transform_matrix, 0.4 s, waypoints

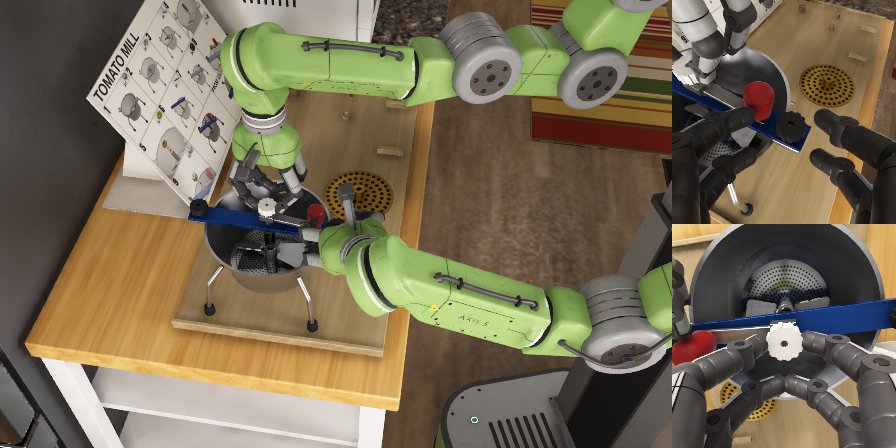R 582 -159 197, 0 0 -100, 89 -45 0, 21, tips 18 -17 146, 18 19 146, -18 6 142, -18 -5 142. L 497 -84 183, 7 -80 -60, -100 -8 0, 45, tips 18 30 146, 18 -31 147, -18 -30 146, -18 30 146. Base. Camera 629 595 1003, -12 -64 -76, -98 19 0
right matrix: 0.452 0.892 0.000 0.582 0.892 -0.452 -0.004 -0.159 -0.004 0.002 -1.000 0.197; gripper: 0.021; thumb: 0.018 -0.017 0.146; index: 0.018 0.019 0.146; middle: -0.018 0.006 0.142; ring: -0.018 -0.005 0.142
left matrix: 0.050 -0.997 0.067 0.497 -0.599 -0.083 -0.796 -0.084 0.799 0.000 -0.601 0.183; gripper: 0.045; thumb: 0.018 0.030 0.146; index: 0.018 -0.031 0.147; middle: -0.018 -0.030 0.146; ring: -0.018 0.030 0.146
base: 0.000 0.000 0.000

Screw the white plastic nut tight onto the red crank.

right matrix: 0.775 0.631 -0.002 0.576 0.631 -0.775 -0.004 -0.153 -0.004 0.002 -1.000 0.196; gripper: 0.008; thumb: 0.018 -0.018 0.146; index: 0.018 0.021 0.146; middle: -0.018 0.007 0.142; ring: -0.018 -0.006 0.142
left matrix: 0.054 -0.996 0.074 0.497 -0.599 -0.092 -0.796 -0.084 0.799 -0.001 -0.601 0.183; gripper: 0.044; thumb: 0.018 0.031 0.146; index: 0.018 -0.030 0.147; middle: -0.018 -0.030 0.147; ring: -0.018 0.030 0.147
